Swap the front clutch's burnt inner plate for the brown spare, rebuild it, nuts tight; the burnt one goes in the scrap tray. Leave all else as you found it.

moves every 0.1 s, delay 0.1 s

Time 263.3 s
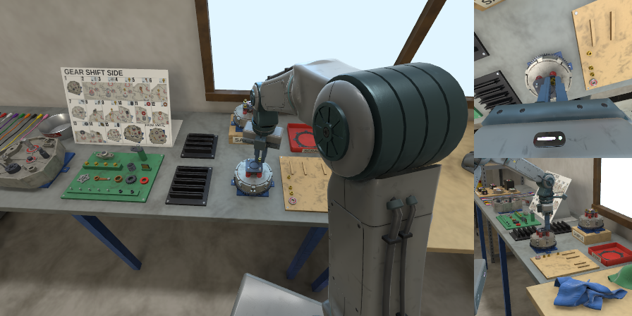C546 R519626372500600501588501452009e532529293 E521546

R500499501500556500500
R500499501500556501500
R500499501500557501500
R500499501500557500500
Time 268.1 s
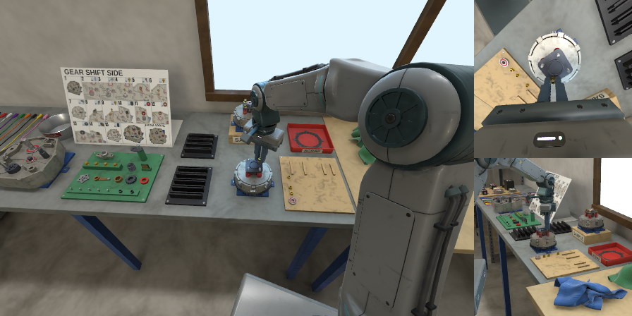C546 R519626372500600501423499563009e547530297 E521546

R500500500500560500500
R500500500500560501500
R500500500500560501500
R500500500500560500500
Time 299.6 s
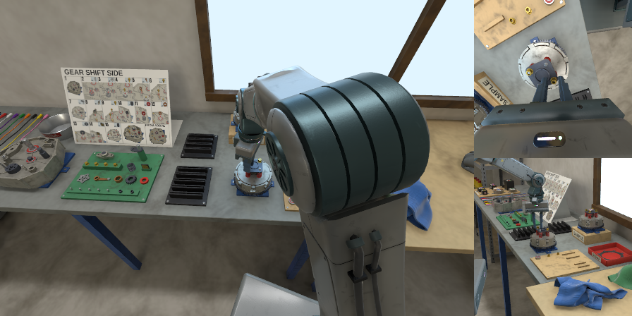C546 R509626364500600501483501401021e521528285 E521546

R501500500500440499500
R501500500500440499500
R500500500500440500500
R500500500500440500500
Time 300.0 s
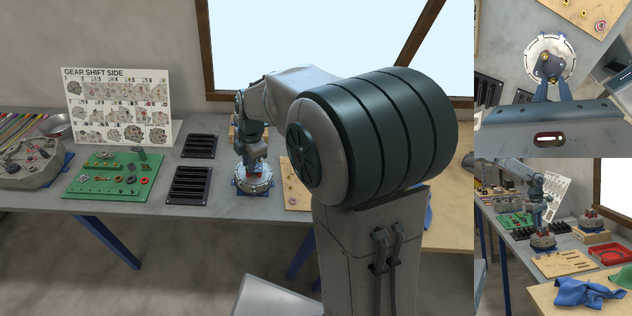C546 R509626364500600501566501425021e526527286 E521546

R500500500500440500500
R500500500500440500500
R501499500500440500500
R500499499500440499500
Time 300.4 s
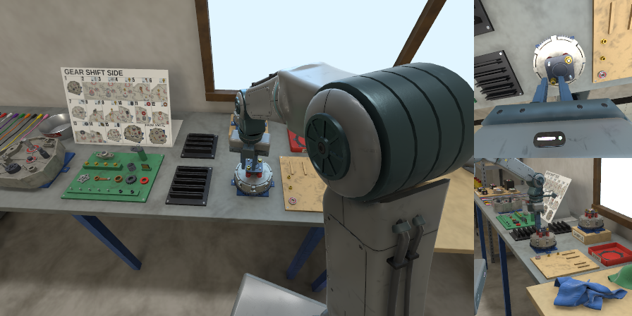C546 R509626364500600501600500505021e530527287 E521546

R500500500500440499500
R500501500500440500500e505500502
R500500500500440500500
R500500499500440499500
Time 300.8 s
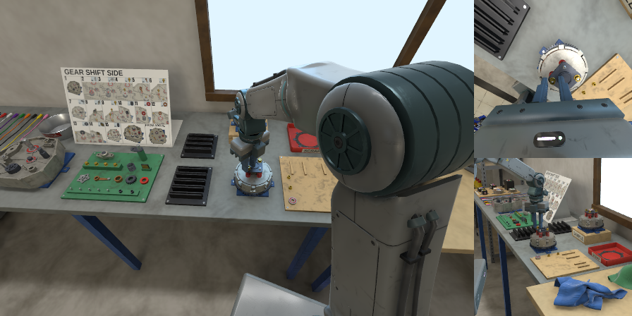C546 R509626364500600501559499581021e533527288 E521546

R501500500500440499500
R500500500500440500500
R500500500500440500500
R500500500500440500500
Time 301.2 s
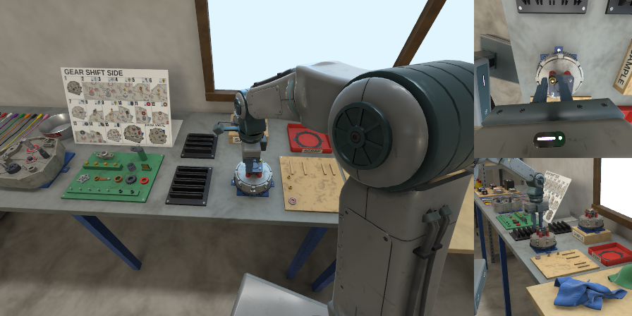C546 R509626364500600501474499597021e537527290 E521546

R500500500500441499500
R500500500500447500500
R500500500500456500479
R501500500500474500500
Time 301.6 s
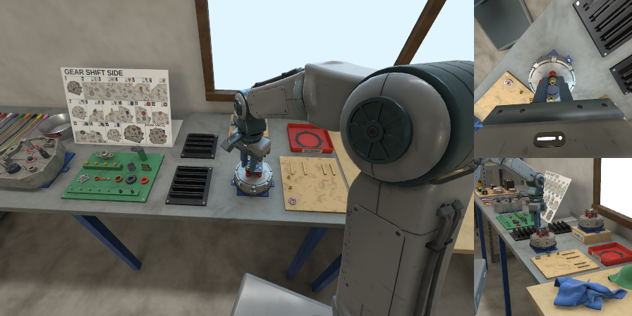C546 R509626364500600501414499550010e540527291 E521546

hold
R500500500500499500500
R500500500500504500500
R500500500500525500500
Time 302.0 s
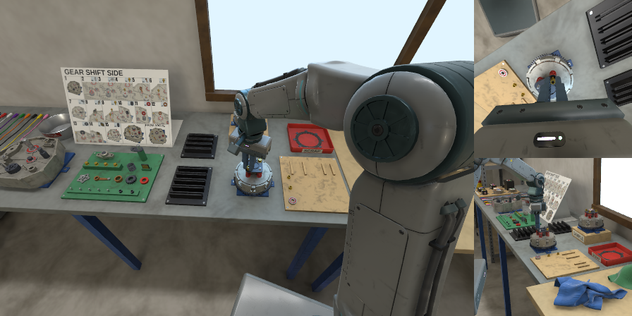C546 R509626364500600501411500545009e541527291 E521546

R500500500500547500500e490499495
R500500500500558500500
R500500500500560500500
R500500500500560500500
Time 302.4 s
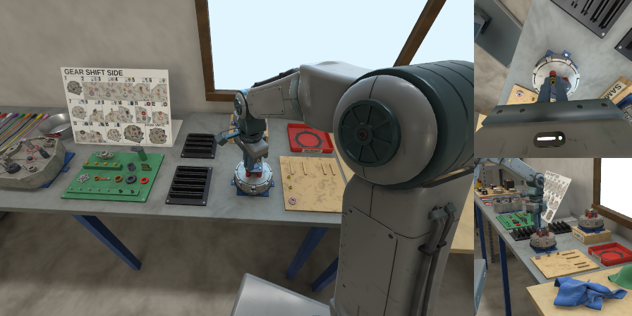C546 R509626364500600501468499595009e537527290 E521546

R500500500501560500500
R500500500501560501500
R500500501500560501500
R500500501500560501500
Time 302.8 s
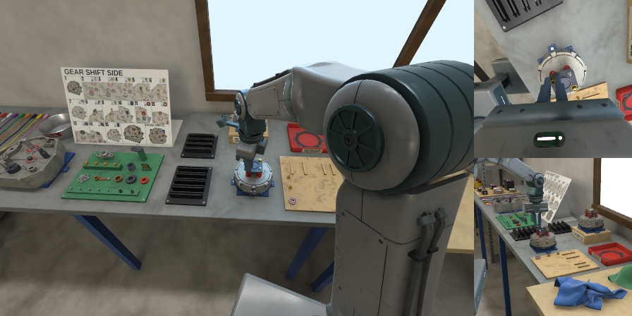C546 R509626364500600501554499584009e534527289 E521546

R500500501500560500500
R500500501500560500500
R500500501500560501500
R500499501500560501500e488500496
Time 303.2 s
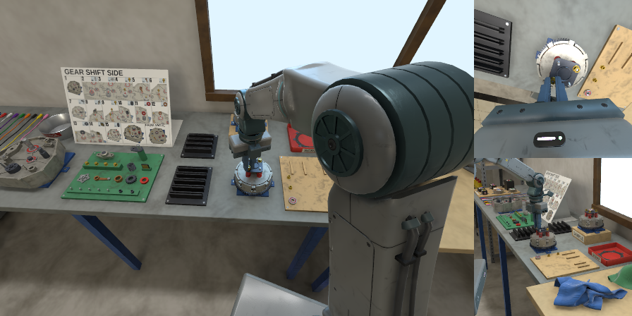C546 R509626364500600501599500511009e530527288 E521546

R500499501501561500500
R500499501501561500500
R500499501500560500500
R500499501500560500500
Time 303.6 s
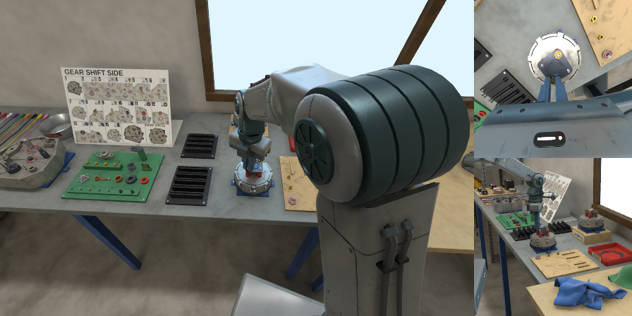C546 R509626364500600501571500429009e525528286 E521546

R500499501501560500500
R500499501501560501500
R501499501501560501500
R501499501500560500500
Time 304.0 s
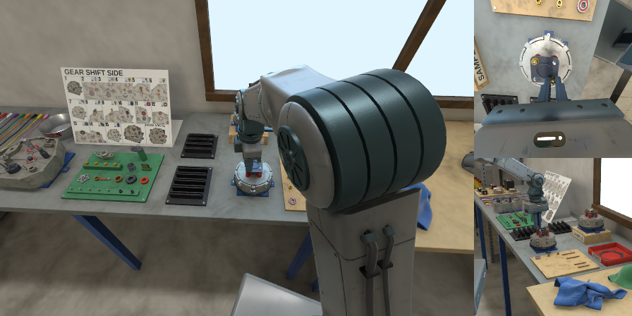C546 R509626364500600501489501401009e522528285 E521546

R500499501500559500500
R500499501501553500500e486503496
R500499501501544500500
R500499501500526500500
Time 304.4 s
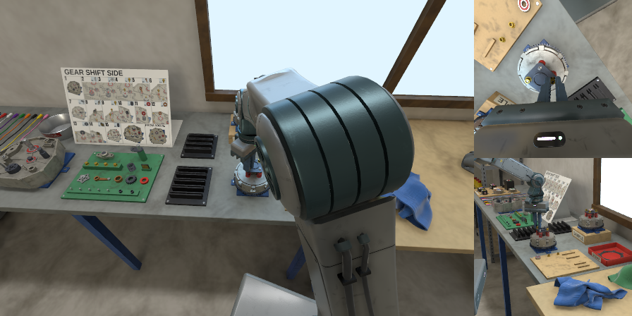C546 R509626364500600501422501437009e516530284 E521546

hold
hold
R500499501501500500500
hold
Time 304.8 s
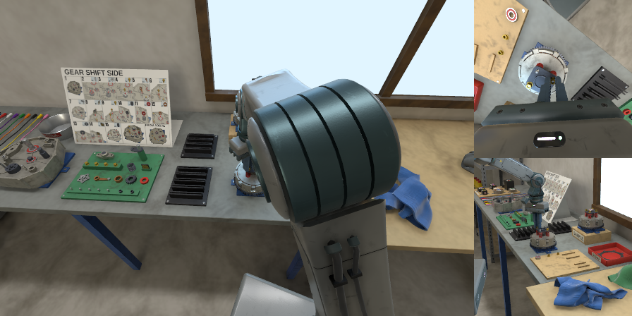C546 R509626364500600501417501444009e516530284 E521546

hold
R500499501500499500512
hold
hold
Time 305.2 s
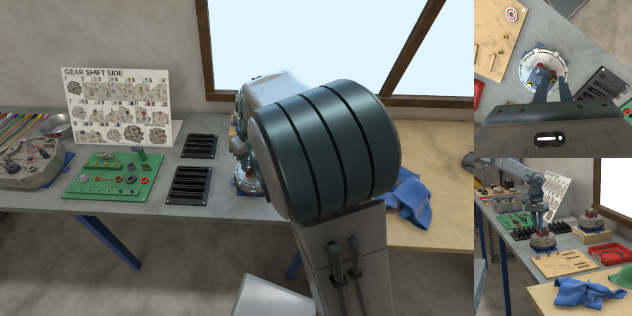C546 R509626364500600501417501444021e516530284 E521546

hold
R500500499500496500500
R500500499500475500500
R501500500500452500500
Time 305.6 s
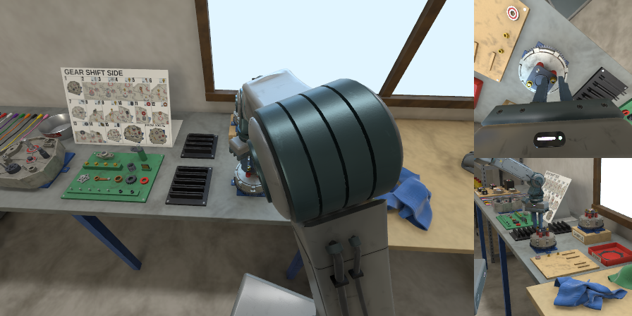C546 R509626364500600501427501432021e517529284 E521546

R502500500500442500500
R500500500500440500500
R500500499500440500500
R500500500500440500500
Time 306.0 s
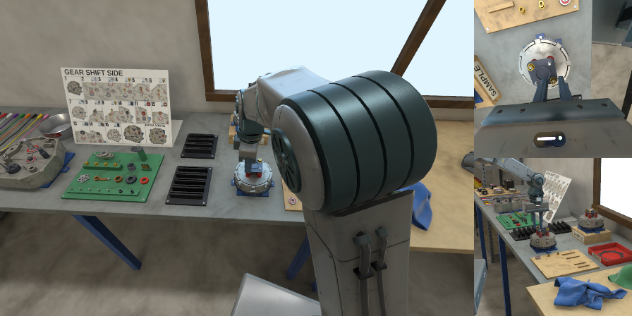C546 R509626364500600501506501400021e523528285 E521546

R500500500500440500500
R500500500500440500500
R500500500500440500500
R501500500500440499500e506500501
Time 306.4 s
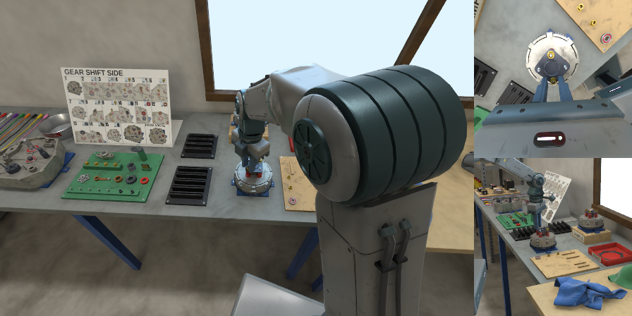C546 R509626364500600501582501442021e527527287 E521546

R500500500500440499500
R499499499500440500500
R501499500500440500500
R501500500500440500500
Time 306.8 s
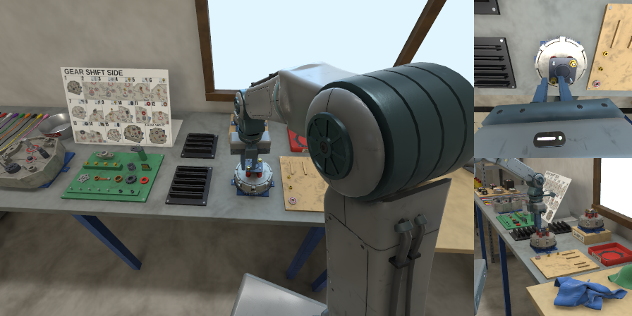C546 R509626364500600501596500527021e530527288 E521546

R500501500500440500500
R500500500500440500500
R500500500500440499500
R500500500500440499500
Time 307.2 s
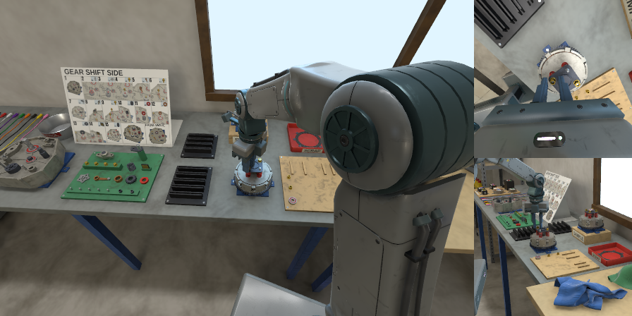C546 R509626364500600501539499592021e534527289 E521546

R500500500500440500500
R501500500500440500500e506500502
R501500500500440500500
R499500499500441500500
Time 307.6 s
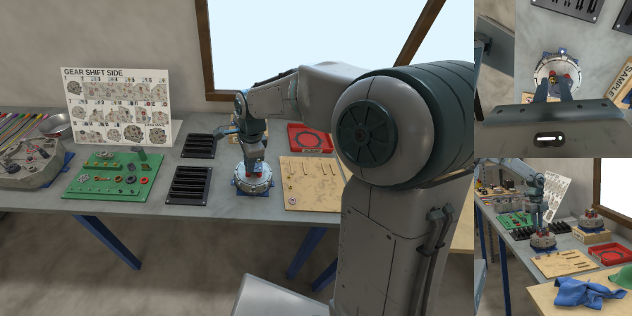C546 R509626364500600501453499588021e538527290 E521546

R500500500500447500500
R500500500500456499479
R500500500500474500500
hold
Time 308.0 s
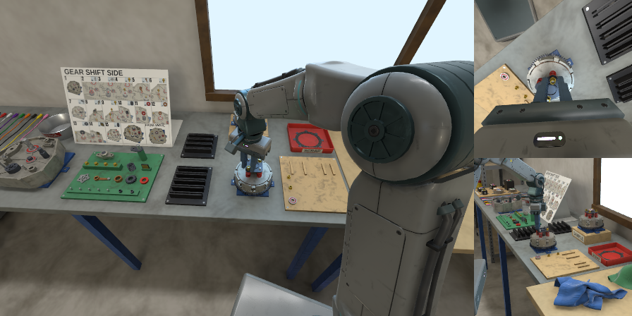C546 R509626364500600501410500544009e540527291 E521546

hold
R500499500500505500500
R500499500500525500500
R500499500501547500500
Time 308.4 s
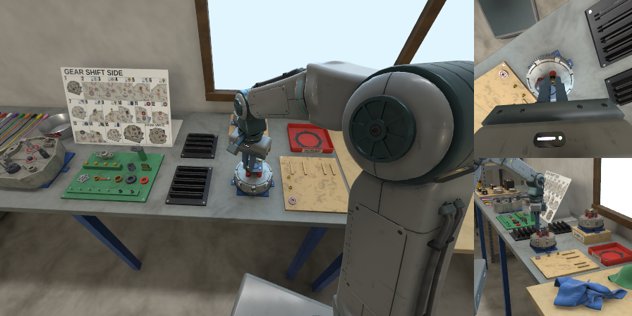C546 R509626364500600501417499556009e540527291 E521546

R500499500500558500500
R500499500500560500500
R500499500500560500500
R500499500500560500500e489499496
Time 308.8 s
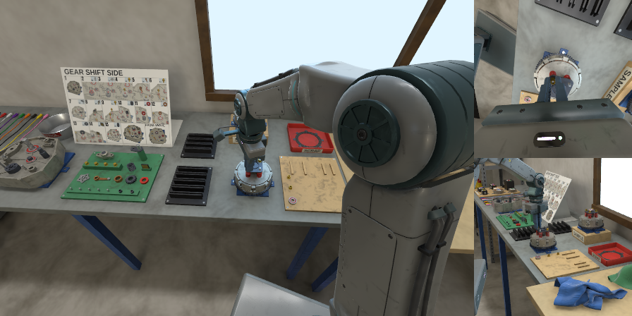C546 R509626364500600501490499599009e537527290 E521546

R500499500501560500500
R500499501501560500500
R500499501500560501500
R500499501500560501500
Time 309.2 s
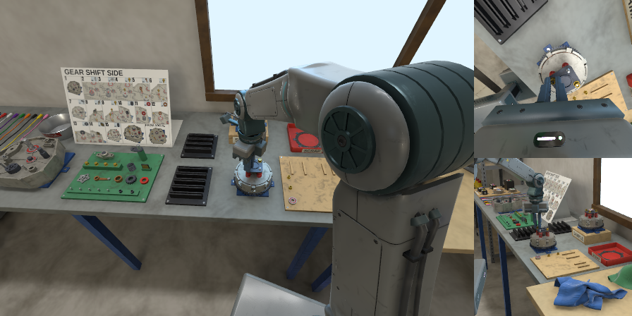C546 R509626364500600501571499570009e532527289 E521546

R500499501500560501500
R500499501501560500500
R500499501501560500500
R500499501501560500500
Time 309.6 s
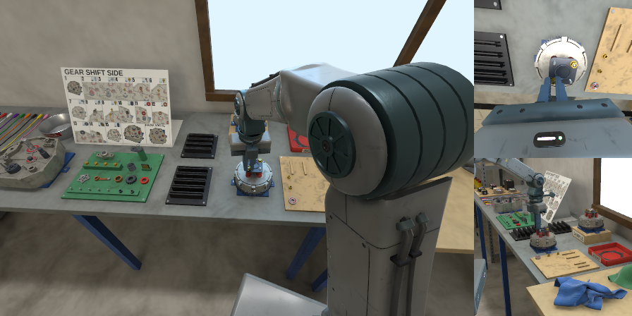C546 R509626364500600501599500489009e529527287 E521546

R500499501500560501500e489501496
R500499501500561501500
R500499501501561500500
R500499501501560500500
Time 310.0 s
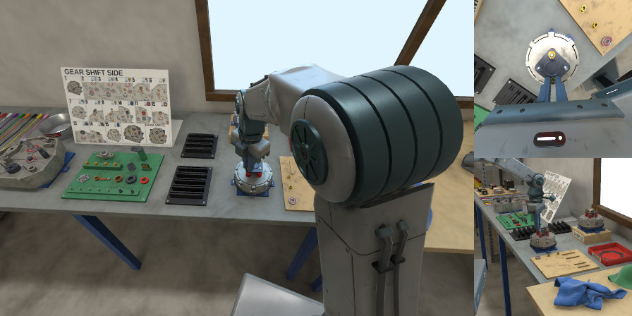C546 R509626364500600501553501415009e525528286 E521546

R500499501500560500500
R500499501500560500500
R500498501501560500500
R500498501501559500500
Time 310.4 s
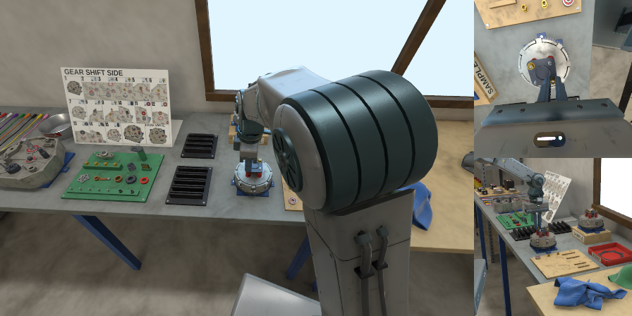C546 R509626364500600501467501406009e520529285 E521546

R500498501501553500500e487503496
R500498501500544501500
R500498501500526501500
R500498501501509500500
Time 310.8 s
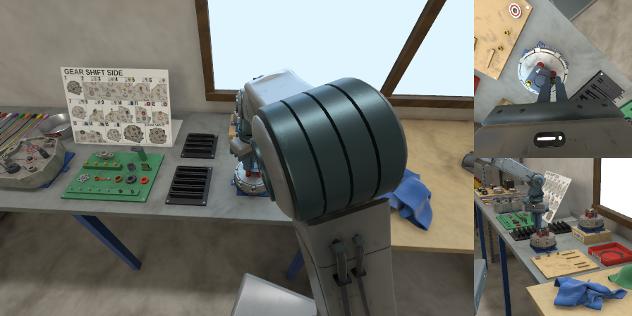C546 R509626364500600500418500443009e516530284 E521546

hold
hold
R500498501500499500512
hold
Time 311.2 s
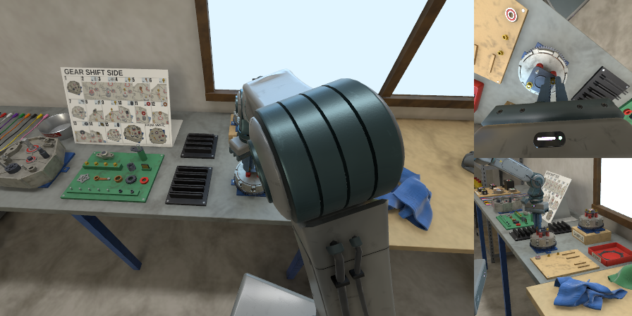C546 R509626364500600501417501444017e516530284 E521546

hold
hold
R500501499500496500500
R501501499500475500500
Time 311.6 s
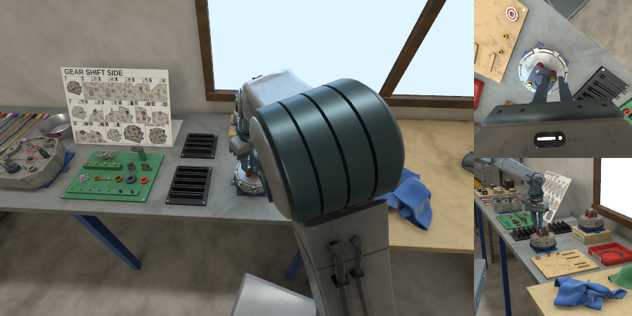C546 R509626364500600501419501442021e516529284 E521546

R501500500500453500500
R501499500500442500500
R500500500500440500500
R500500500500440500500
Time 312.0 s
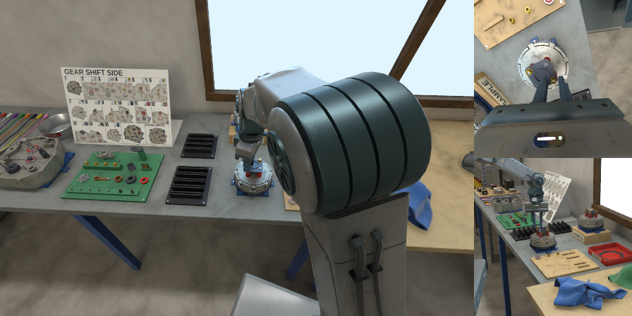C546 R509626364500600501484501401021e521528285 E521546

R500500500500440500500
R500500499500440500500
R500500499500440499500
R500500500500440500500e506499502
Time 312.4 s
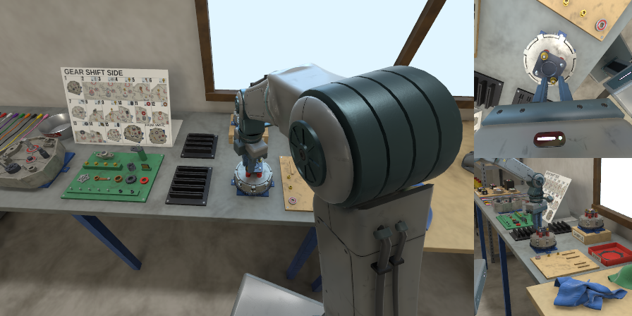C546 R509626364500600501566501425021e526527286 E521546

R500500500500440500500
R500500500500440500500
R501499500500440500500
R501499500500440500500
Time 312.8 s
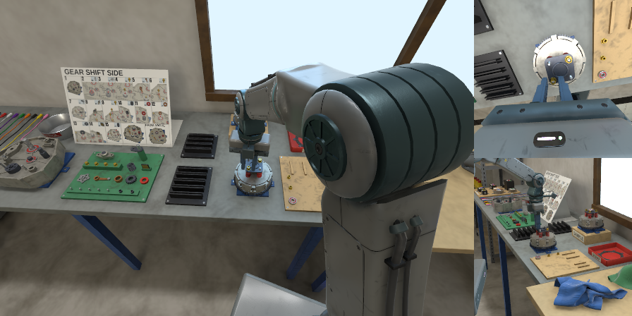C546 R509626364500600501600500505021e530527287 E521546

R500500500500440499500
R500500500500440499500
R500500500500440500500
R500500500500440500500
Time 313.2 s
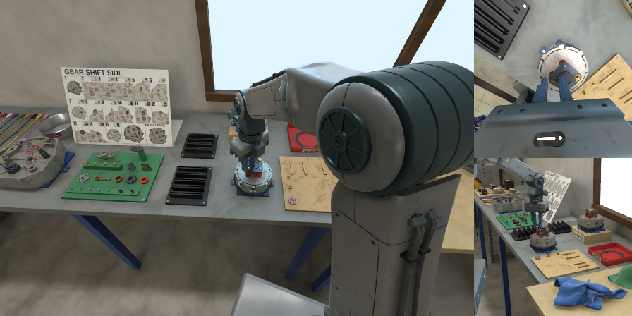C546 R509626364500600501559499581021e534527289 E521546

R500500500500440500500
R500500500500440500500
R501500500500440500500e505500501
R500500500500440499500
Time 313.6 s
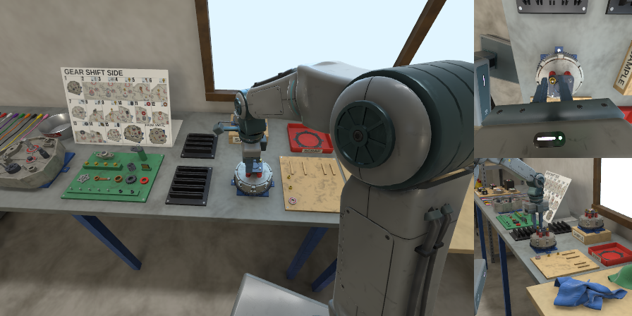C546 R509626364500600501474499596021e537527290 E521546

R500500499500441499500
R501500500500447500500
R501500500500456500479
R499500500500474500500
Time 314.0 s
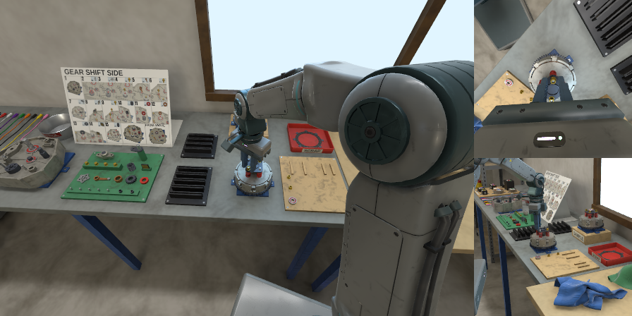C546 R509626364500600501413500550016e540527291 E521546

hold
hold
R500500500500504500500
R500500500500525500500
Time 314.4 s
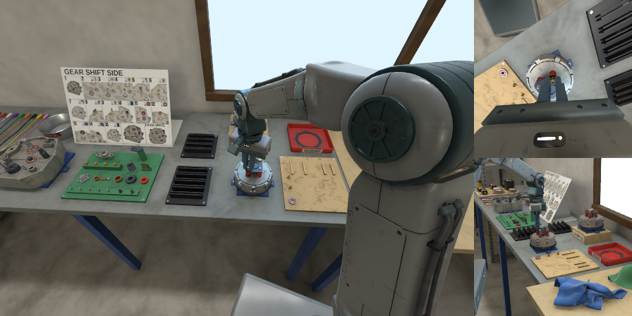C546 R509626364500600501411500545009e540527291 E521546

R500500500500547501500
R500500500500558501500
R500500500500560500500
R500500500500560500500
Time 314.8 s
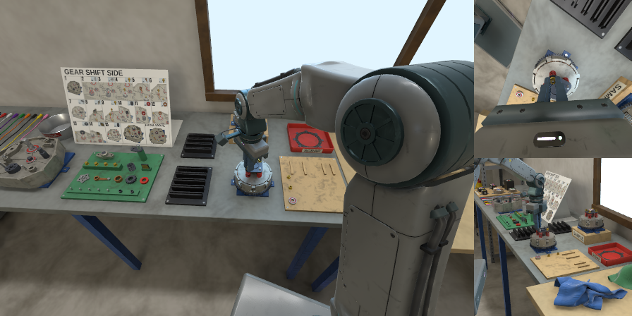C546 R509626364500600501468499595009e537527290 E521546

R500499500500560500500
R499499500500560500500
R499499501501560500500
R499499501501560500500e489500496
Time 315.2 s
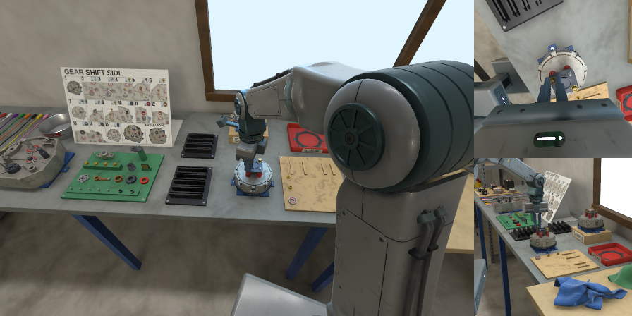C546 R509626364500600501554499584009e534527289 E521546

R500499501501560501500
R500499501500560501500
R500499501500560501500
R500499501500560500500
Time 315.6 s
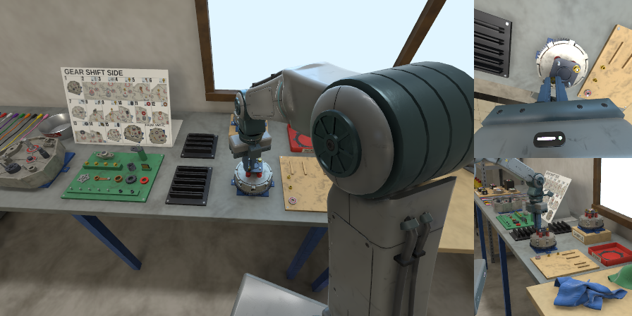C546 R509626363500600501599500511009e530527288 E521546

R500499501501561500500
R500499501501561500500
R500499501501560500500
R500499501500560501500e488501497
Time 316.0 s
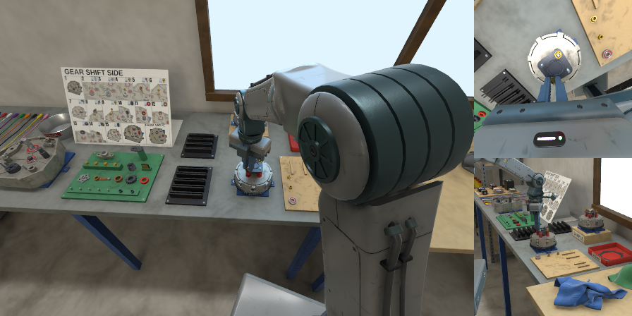C546 R509626364500600501571500429009e526527286 E521546

R501499501500560501500
R501499501500560500500
R501499501500560500500
R501499501500560500500
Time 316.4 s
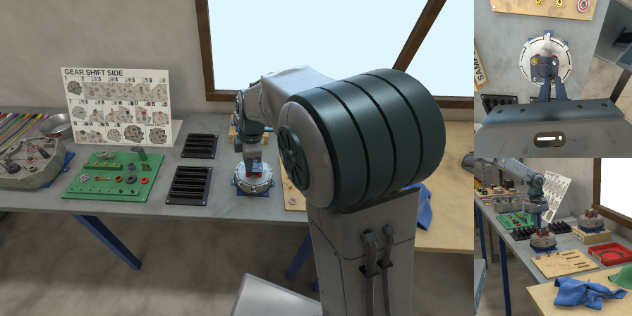C546 R509626364500600501489501401009e522528285 E521546

R501499501500559500500
R501499500500553500500
R501499500501544500500
R501499500500526500500
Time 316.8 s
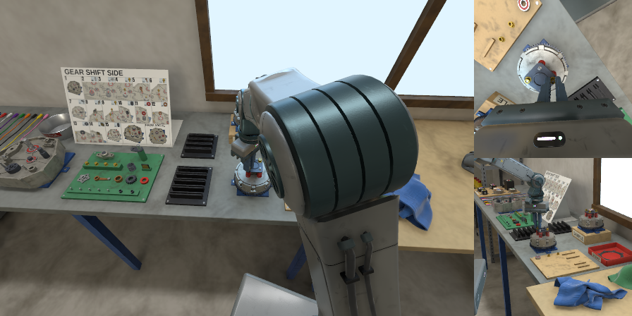C546 R509626364500600501422500437009e517529284 E521546

R501499500500509500500
hold
hold
R501499500500500499512
hold
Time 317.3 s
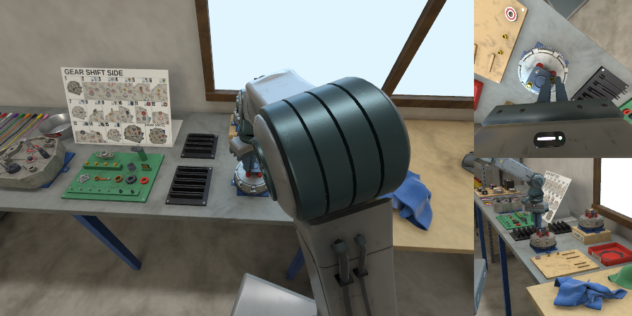C546 R509626364500600501417500443009e517529284 E521546

R500499500
hold
R500500500500486500500
R500500500500463500500e506499501
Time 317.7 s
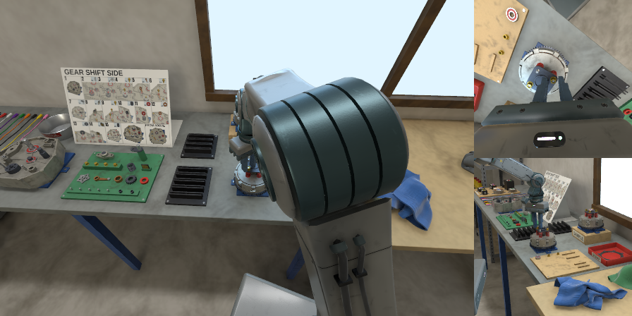C546 R509626364500600501419501442021e517529284 E521546

R500500500500446500500
R500500500500440500500
R501500500500440500500
R501500499500440500500
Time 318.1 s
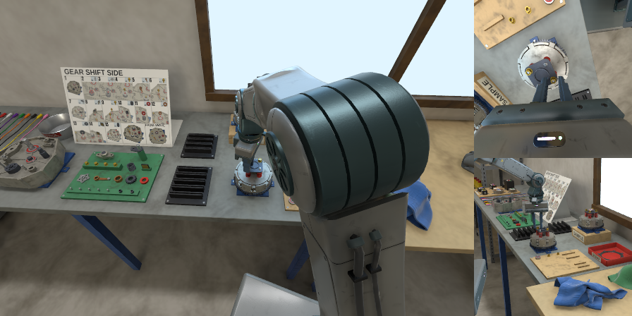C546 R509626364500600501484501401021e522528285 E521546

R500500499500440500500
R500500500500440500500
R500500500500440499500
R500499500500440499500
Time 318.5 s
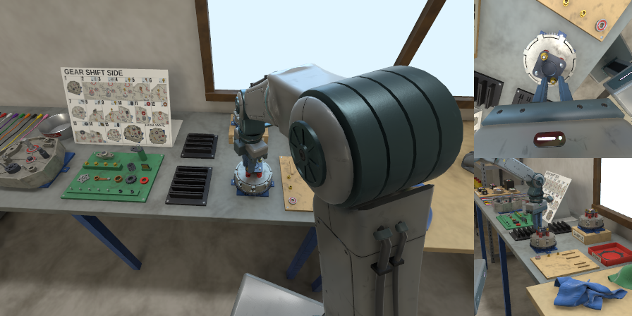C546 R509626364500600501567501425021e527527286 E521546

R500499500500440500500
R501500500500440500500e506499502
R500500500500440500500
R499500500500440499500
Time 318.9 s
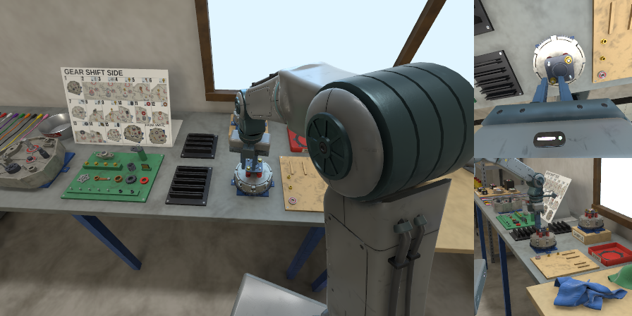C546 R509626364500600501600500505021e530527287 E521546

R501500500500440499500
R500500500500440500500
R500500500500440500500
R501500500500440499500
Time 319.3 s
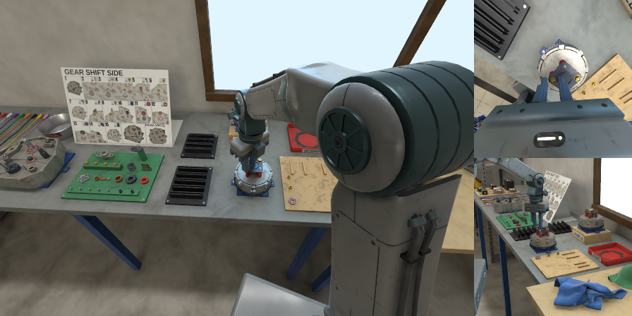C546 R509626364500600501559499581021e534527289 E521546

R500500499500440499500
R500500499500440500500
R500500500500440500500
R501500500500440500500
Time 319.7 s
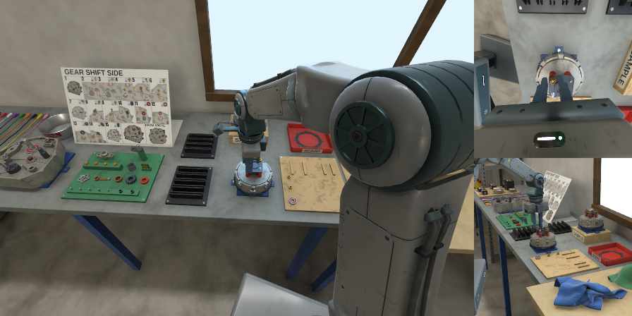C546 R509626364500600501474499596021e538527290 E521546

R500500500500444499500e504501502
R500500500500451499500
R499500500500465500479
R501499500500483500500
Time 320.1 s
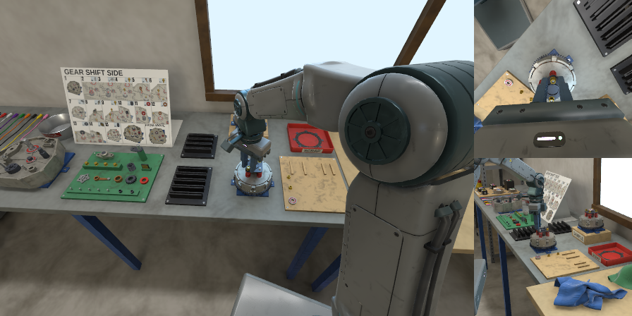C546 R509626364500600501414500550021e540527291 E521546

hold
hold
R500499500500513501500
R500499500500535501500
